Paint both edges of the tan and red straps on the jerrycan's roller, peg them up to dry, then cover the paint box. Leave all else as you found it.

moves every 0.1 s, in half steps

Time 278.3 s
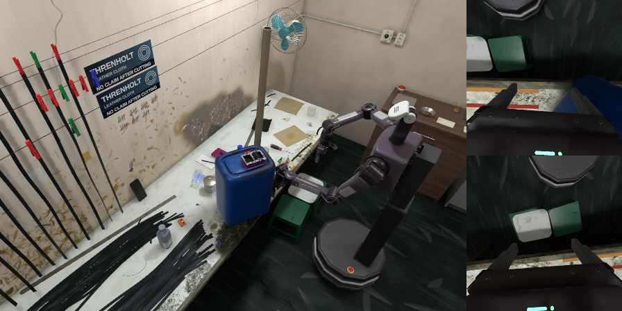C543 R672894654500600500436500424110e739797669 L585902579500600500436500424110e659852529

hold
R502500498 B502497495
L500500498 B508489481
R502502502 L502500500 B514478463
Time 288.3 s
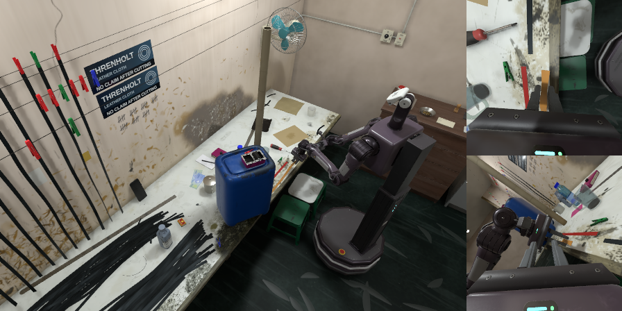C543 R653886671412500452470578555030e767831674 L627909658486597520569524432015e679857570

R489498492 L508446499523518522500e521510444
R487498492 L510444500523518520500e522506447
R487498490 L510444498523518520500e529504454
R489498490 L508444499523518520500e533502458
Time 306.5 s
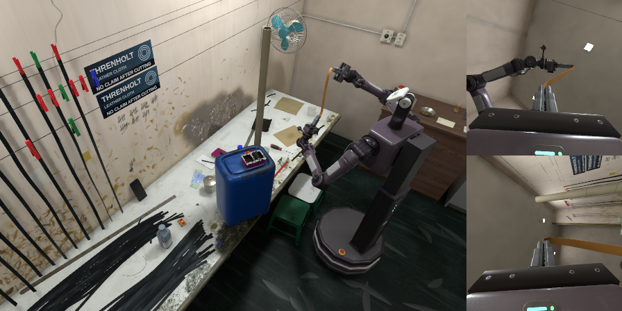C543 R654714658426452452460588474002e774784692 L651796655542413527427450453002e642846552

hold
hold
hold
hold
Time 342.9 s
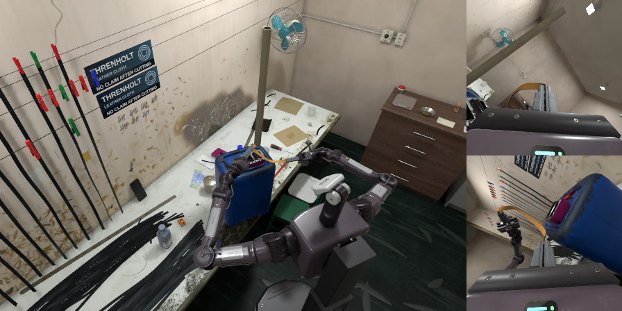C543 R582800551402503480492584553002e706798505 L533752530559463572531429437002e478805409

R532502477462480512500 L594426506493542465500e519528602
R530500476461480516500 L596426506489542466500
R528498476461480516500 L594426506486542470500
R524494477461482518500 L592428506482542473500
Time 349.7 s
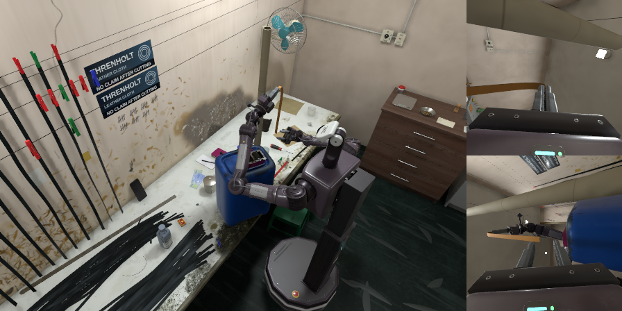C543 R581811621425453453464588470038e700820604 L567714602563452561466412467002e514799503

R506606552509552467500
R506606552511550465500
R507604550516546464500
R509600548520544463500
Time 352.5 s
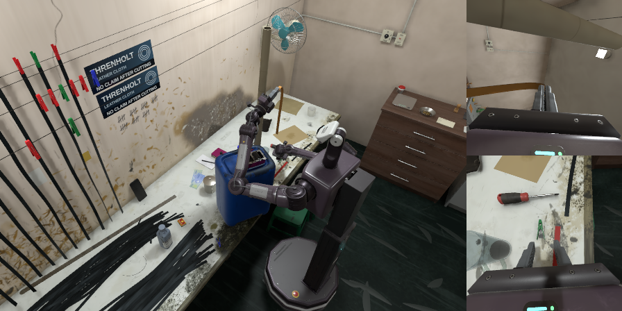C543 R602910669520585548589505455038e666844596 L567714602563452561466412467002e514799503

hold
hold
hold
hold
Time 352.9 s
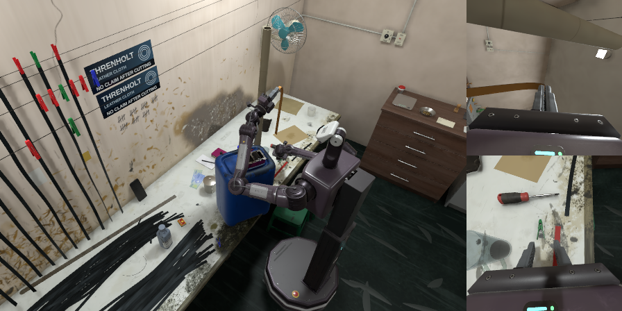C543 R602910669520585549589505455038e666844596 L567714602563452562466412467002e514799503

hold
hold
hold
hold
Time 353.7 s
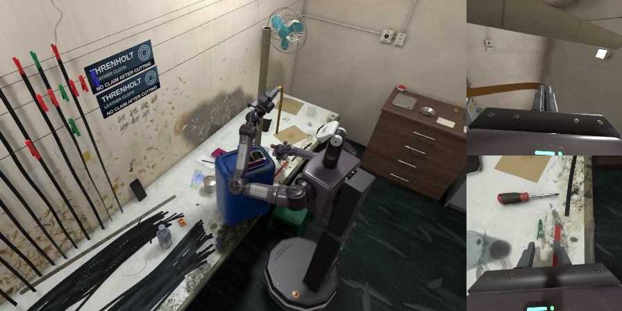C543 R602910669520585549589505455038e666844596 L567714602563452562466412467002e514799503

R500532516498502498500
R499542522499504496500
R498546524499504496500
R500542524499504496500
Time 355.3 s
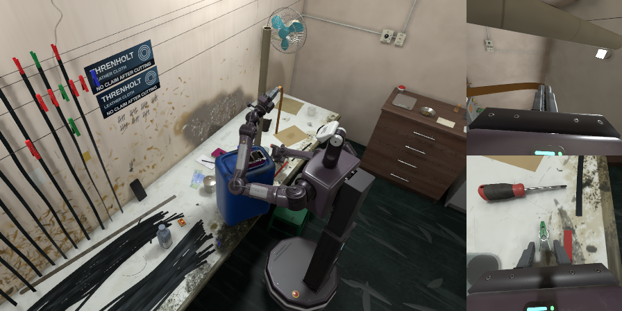C543 R602927678526585546587500451038e649840600 L567714602563452562466412467002e514799503

hold
hold
hold
hold
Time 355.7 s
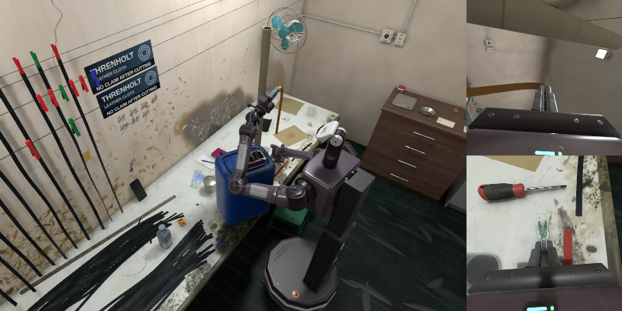C543 R602927678526585546587500451011e649840600 L567714602563452562466412467002e514799503

hold
R500498498500500500497
R500492498500500500497e496490499 L503492496e500490500
R502482500500500500497e496480499 L503480496e500478500
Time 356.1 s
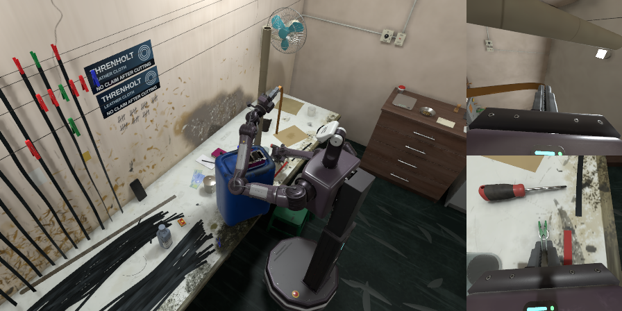C543 R602926678526585546587500451011e649839600 L567713602563452562466412467002e514798503

R500472498500500500497e496470499 L503472496e500470500
R500464498500500500497e498464500 L500466498e500464502
R500456498e502462500 L500456498e501458504
R502450498e506460501 L501450496e501454504
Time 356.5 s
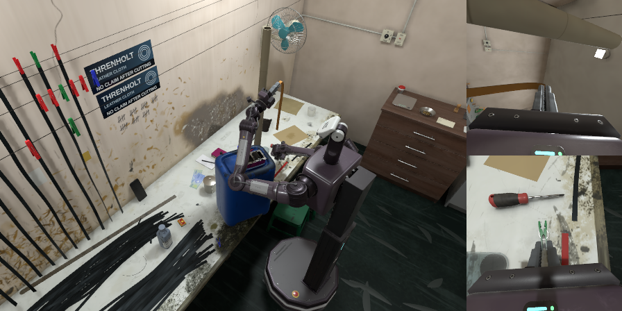C543 R602918678526585546587500451011e650832600 L567704602563452561466412467002e514790504

R502456498e500458500 L503458496e500456502
R502460498e498458502 L502460498e500458500
R500462498e496460501 L500464498e500462500
R500462500e496460499 L501464496e500462500
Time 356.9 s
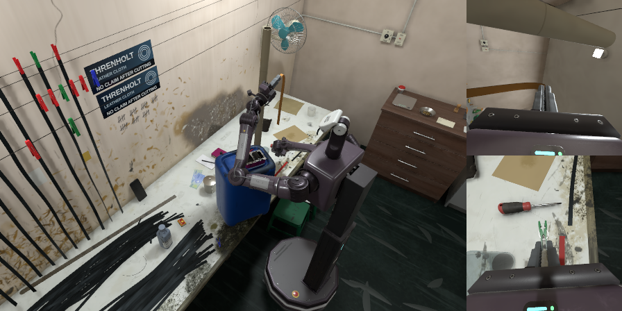C543 R602908678526585546587500451011e651823600 L567695602563452561466412467002e514781504

R500460498e498460500 L501462496e500460500
R500462498e498460500 L503462496e500460502
R502464498e496460499 L502464498e500462502
R500462498e498460500 L502462498e500460502
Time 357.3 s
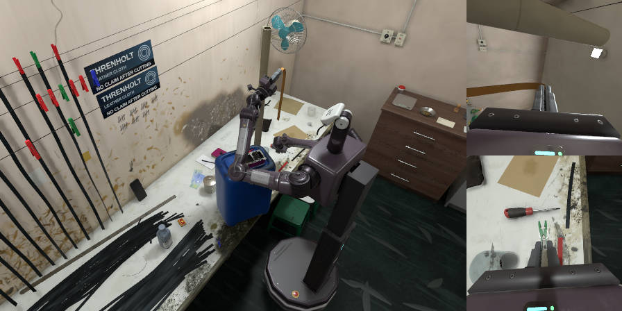C543 R602899678526585545587500451011e650814600 L567686602563452561466412467002e514772504

R500462498e498460502 L501462496e500460500
R502464498e496460501 L501464496e500464500
R502460498e498460500 L501462496e502462502
R500458498500500500497e498458500 L502460498e500460502
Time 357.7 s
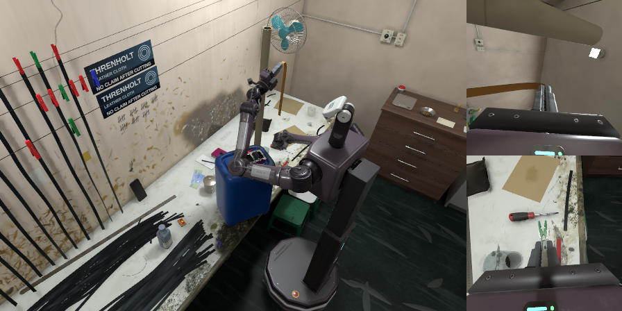C543 R602890678526585545587500451011e651806600 L567677602563452561466412467002e514763504

R500460498e498458502 L502462498e500458500
R502464500500500500497e496460501 L503466496e500462500
R502466498e496462499 L501466496e500464500
R500462498500500500497e496460499 L501462496e500462500
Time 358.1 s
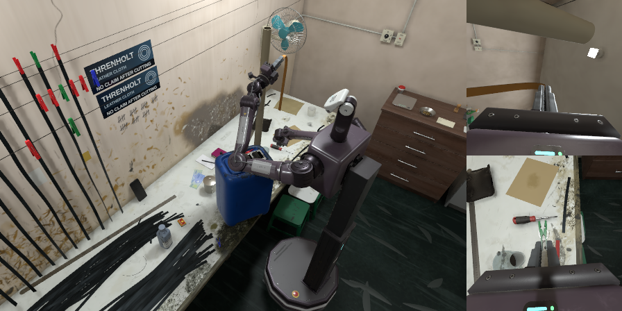C543 R602882678526585545587500451011e651797600 L567669602563452562466412467002e514755504

R500462498502500500497e496460499 L501462496e500460500
R500460498502500500497e498458500 L503460496e500458500
R501460496500500500497e498458502 L503460496e500458502
R500462498500500500497e494458501 L503464496e500462500
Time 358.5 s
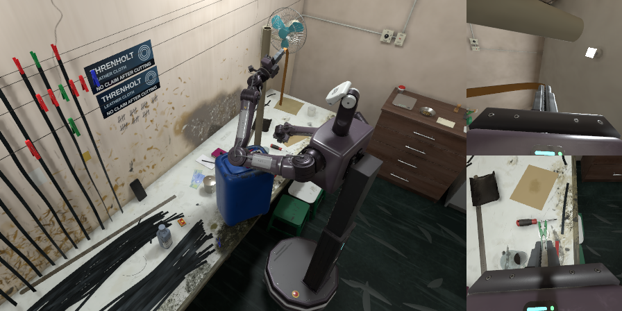C543 R602873678526585546587500451011e651788600 L567660602563452561466412467002e514746504

R502472498e488458500 L500474498e500468498
R500482498500500500497e488468498 L500484498e500478498
Re492486499 L503492496
R500500498500500500497
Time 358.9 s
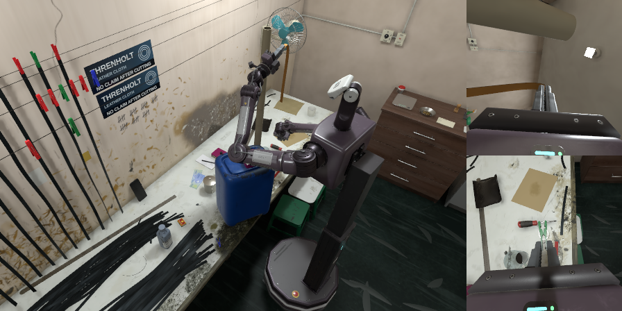C543 R602869678526585546587500451011e649782600 L567656602563452562466412467002e514741503

R502500498500500500497
R502498498500500500497
R500498498500500500497
R500498498500500500497
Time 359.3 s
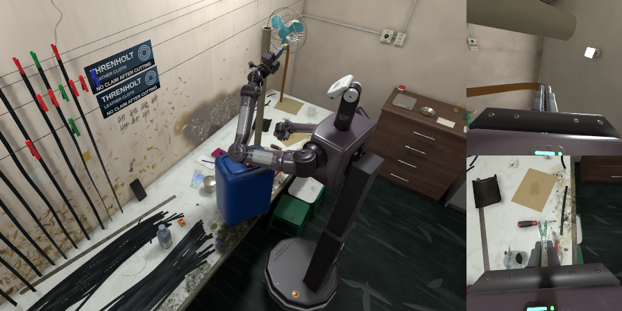C543 R602869678526585546587500451011e649782600 L567656602563452562466412467002e514741503

R500484498500500500497 L501500496
R500466498502500502497
R496452497508504511500 L499500494
R490444497515508522500 L498500490500498498500
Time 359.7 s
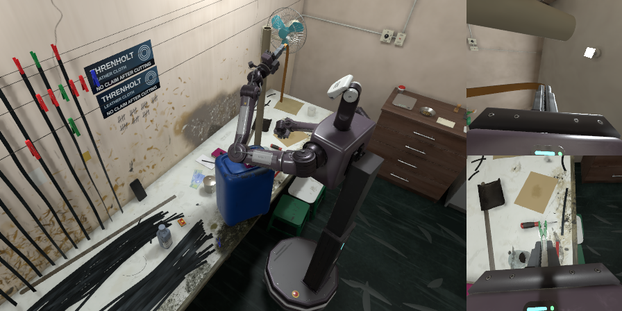C543 R601862678523585548587504450011e655783599 L567656602563452562466412467002e514741503

R486434496519510533500 L494498487
R484426496525512538500 L492498489500498498500
R483418491526510542497 L492498489500498498500
R480412487525506546497 L490498486500498498500
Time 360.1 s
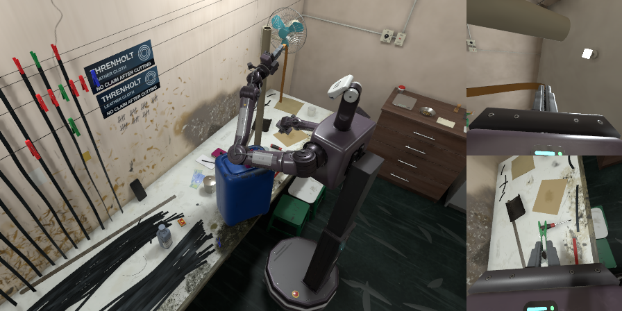C543 R598846677504579561576537447011e671785596 L565655600561451563465413466002e514742501

R480406485527504549497 L488498484501498496500
R479398481531502551497 L488498484501496496500
R478390472530498553497e573472499 L488498484
R479384466532494555497e567468500 L488498484500498498500
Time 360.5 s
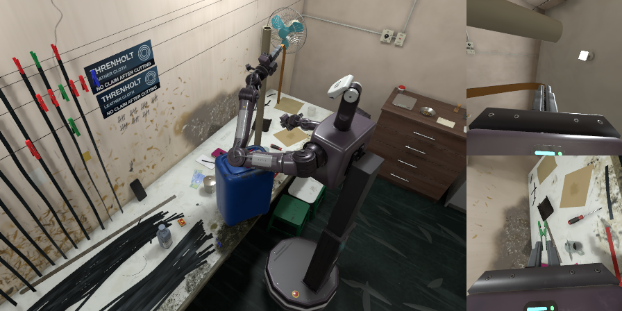C543 R593823672477560576554573458010e688780595 L562654597558450564464414465002e513743499

R479382462532492553497e557466500 L488498484501498496500
R482384459531490551497 L486498484501496496500
R484386457529486551497 L486498484501496496500
R487386454529484549497 L488498484501498496500
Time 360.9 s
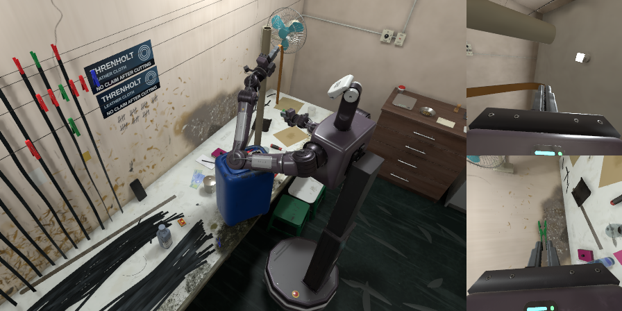C543 R589797664453528584522596481010e699774595 L559654595555448565462415464002e512745496

R487388450529484547497 L488496484501498496500
R488390448528482545497 L488498484503496496500
R490392444528480543500 L488498484
R491390442528480543500 L486498484500498498500
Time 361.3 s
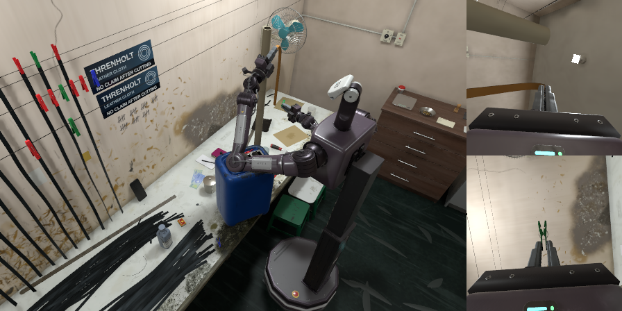C543 R586772652438492578490599502010e704771593 L556653592553446566461416462002e512746494

R491390438526478542500 L486498484501496496500
R492392434524476540500 L486498484501496496500
R494396432525476538500 L488498484501498496500
R494396430525474536500 L490498484501498496500
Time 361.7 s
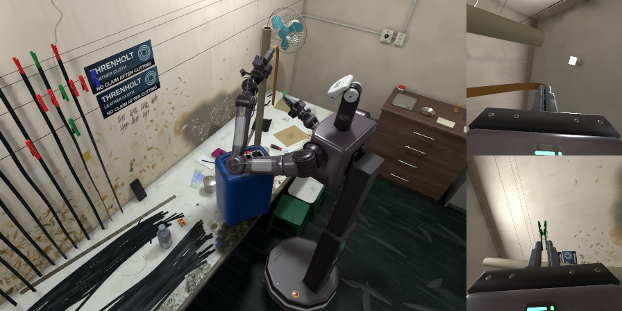C543 R584748638433459562459590515010e705771593 L552652589550445567460417462002e512747491

R493398428523472536500e488500512 L488496484501496496500
R493398426521472534500e481504515 L486496484
R495398424520472531500e478508513 L486498484500498498500
R496402422518470531500e474510512 L486498484501496496500
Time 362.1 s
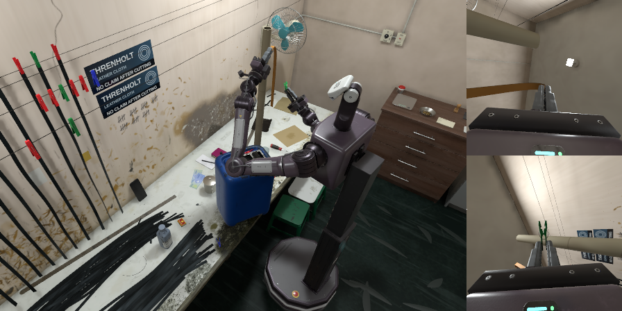C543 R582725622436434539434573517010e702772595 L549652586547444568459418461002e511748488

R494406422518470529500 L489498482501496496500
R493408424516470527500 L489498482501498496500
R493408424515468524500 L486498484501498496500
R492410422513466522500 L486498484503496496500
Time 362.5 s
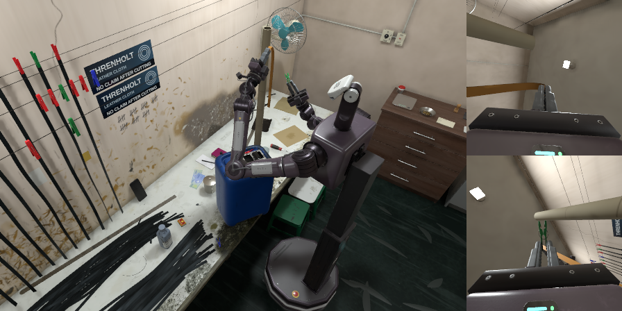C543 R580704606446418516417556507010e693775599 L546651583544442569457419459002e511749485

R490410422509466520500 L487498482501496496500
R490412422507464517500 L485498481501496496500
R486414421506462515500 L483496479501496496500
R481416424502462512500e404502522 L485496480501496496500
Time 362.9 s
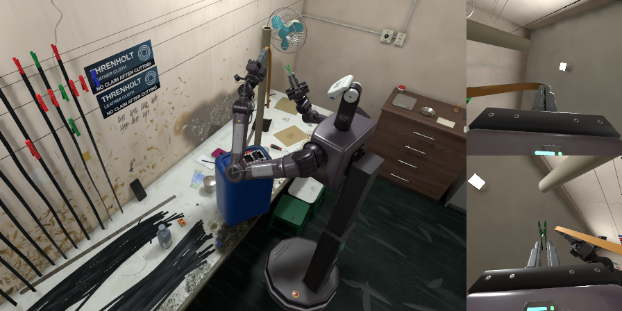C543 R577684589456410497411544486010e676779603 L542650579539440570456421458002e511750482

R477418426495460505500 L483498479501496496500
R473418427492458499500 L481498479501496494500
R464422430485456490500 L481496477501496494500
R455428437479456481500 L480494475503496494500
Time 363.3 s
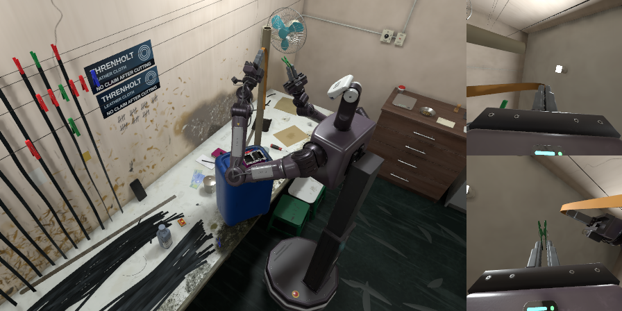C543 R570665573459410490421541455010e651777605 L537649575535439571454423456002e511752478

R449440448474460472500 L481496477503496496500
R445454461473466466500 L483496479501496496500
R455470477475474466500 L488498484501496496500
R467484489480484471500 L494498489501496496500
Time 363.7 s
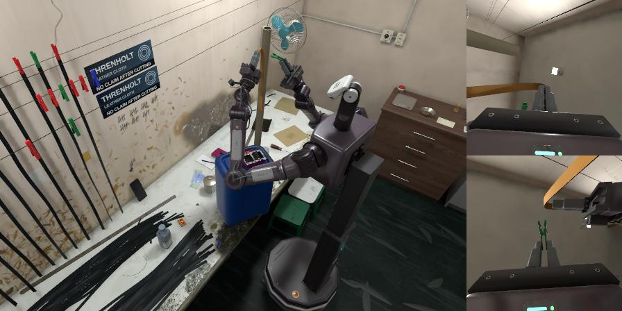C543 R559654563442419493446545429010e631769604 L533648571531437571453425454002e511752475

R482494497489492480500 L499500494
hold
hold
hold
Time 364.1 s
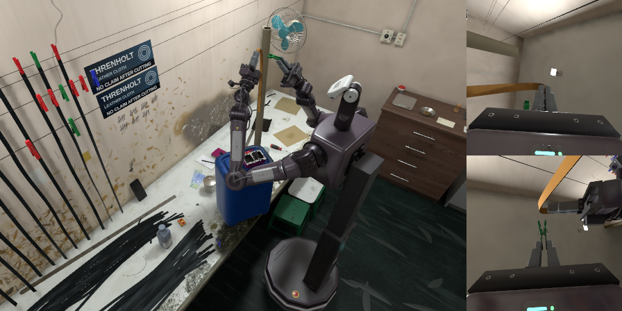C543 R556653563435424495453546425010e629767605 L532648570529437572453425453002e511753474

hold
hold
L504500499
L506500499
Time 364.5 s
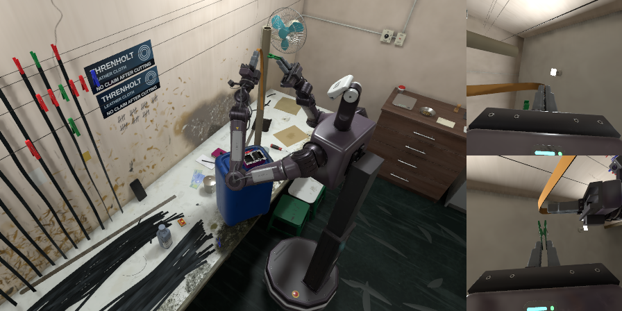C543 R556653563435424495453546425010e629767605 L532648570529437572453425453002e511753474

hold
hold
hold
hold
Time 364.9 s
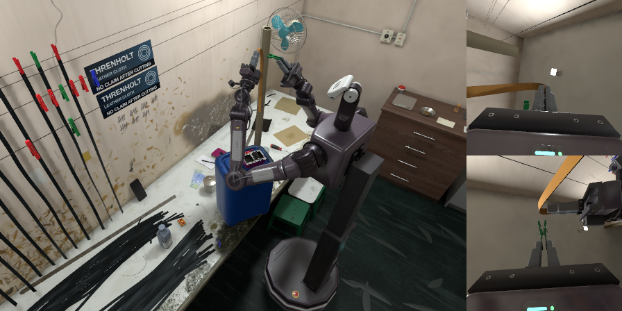C543 R556653563435424495453546425010e629767605 L532648570529437572453425453002e511753474

hold
hold
B499503499
B498510498
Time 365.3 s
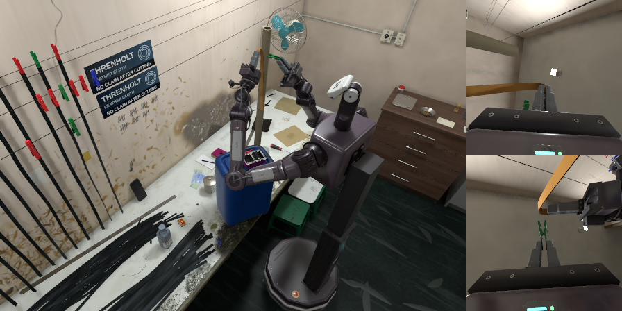C543 R556653563435424495453546425010e629767604 L532648570529437572453425454002e511753474

R503500494 B497520496
R498500490500500500500 B496530494
B495538493
B494545492
